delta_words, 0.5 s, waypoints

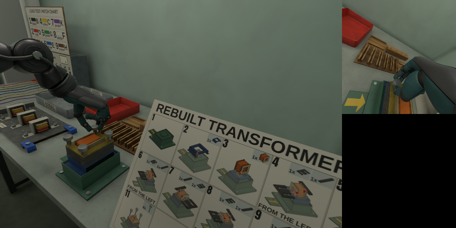R -211 269 456, -1 100 0, 81 0 58, 13, tips 13 33 121, 25 61 122, 6 62 123, -8 30 72, -17 31 63. Base. Camera 402, 3 42 91, 100 -8 0

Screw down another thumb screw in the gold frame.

R down 1 away 2 cw 37 close 13t508526489i497488497m499486494r500499493l500499495 B500500500
